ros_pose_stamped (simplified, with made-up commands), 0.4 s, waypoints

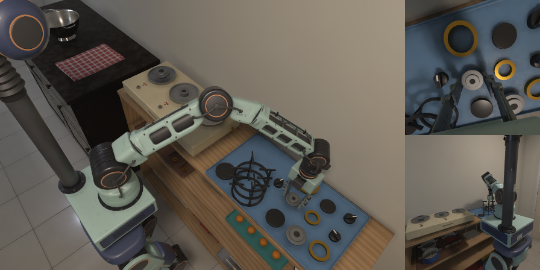R 525 -383 35, -1 0 -100, 0 -100 0, 56. Base. Camera -72 -527 980, 43 49 -76, 75 -66 1
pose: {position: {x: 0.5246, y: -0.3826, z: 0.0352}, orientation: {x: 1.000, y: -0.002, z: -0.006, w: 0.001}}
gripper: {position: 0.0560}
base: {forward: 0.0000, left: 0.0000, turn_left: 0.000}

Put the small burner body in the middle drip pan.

pose: {position: {x: 0.5263, y: -0.3780, z: 0.0571}, orientation: {x: 1.000, y: -0.002, z: -0.006, w: 0.001}}
gripper: {position: 0.0463}
base: {forward: 0.0000, left: -0.0002, turn_left: 0.000}
